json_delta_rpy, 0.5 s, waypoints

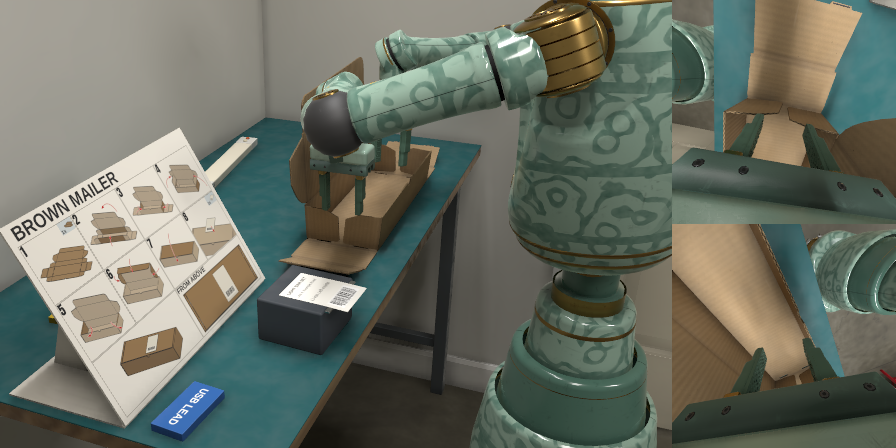R 437 -104 122, -5 19 -98, -99 12 7, 51. L 453 76 84, -2 0 -100, 99 10 -2, 55. Base. Camera -147 1273 688, 41 -80 -43, -89 -46 1

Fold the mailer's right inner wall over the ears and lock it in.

{"right": {"position": {"x": 36.1, "y": -158.4, "z": -2.7}, "rotation": {"roll": 5.6, "pitch": -0.9, "yaw": -33.6}, "grip": 0.27}, "left": {"position": {"x": -2.1, "y": 0.2, "z": -6.7}, "rotation": {"roll": 0.0, "pitch": 0.2, "yaw": 0.0}}, "base": {"forward": -0.1, "left": 0.0, "turn_left": 0.0}}
